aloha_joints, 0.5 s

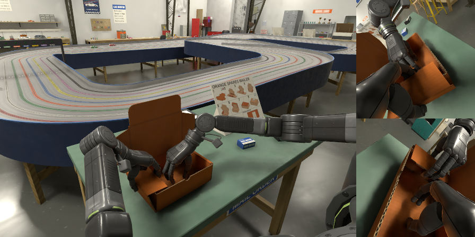R joints 63 24 -67 75 85 -59 -39, 531 -28 19, 2 4 -100, 21 98 4, 36, tips 16 21 124, 24 72 126, 6 72 125, -10 40 66, -22 39 60. L joints 54 17 -30 67 74 -91 -65, 542 100 58, 0 -9 -100, 2 100 -9, 55, tips 15 -11 123, 24 -84 125, 6 -77 124, -10 -43 56, -22 -42 51. Torso joints 277. Base. Camera 65 376 534, 69 -59 -42, -65 -76 1
[0.938, 0.301, -0.525, 1.173, 1.299, -1.587, -1.127, 0.57, 0.015, -0.011, 0.123, 0.024, -0.084, 0.125, 0.006, -0.077, 0.124, -0.010, -0.043, 0.056, -0.022, -0.042, 0.051, 1.097, 0.428, -1.163, 1.317, 1.478, -1.034, -0.686, 0.37, 0.016, 0.021, 0.124, 0.024, 0.072, 0.126, 0.006, 0.072, 0.125, -0.010, 0.040, 0.066, -0.022, 0.039, 0.060, 0.277, 0.000, 0.000, 0.000]

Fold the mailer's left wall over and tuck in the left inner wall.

[0.876, 0.289, -0.364, 1.107, 1.502, -1.567, -1.252, 0.75, 0.015, -0.004, 0.124, 0.024, -0.094, 0.125, 0.006, -0.090, 0.125, -0.010, -0.042, 0.060, -0.022, -0.041, 0.054, 1.072, 0.428, -1.162, 1.304, 1.486, -1.013, -0.715, 0.35, 0.016, 0.023, 0.124, 0.024, 0.071, 0.126, 0.007, 0.072, 0.126, -0.010, 0.040, 0.067, -0.021, 0.039, 0.060, 0.277, 0.000, 0.000, -0.001]
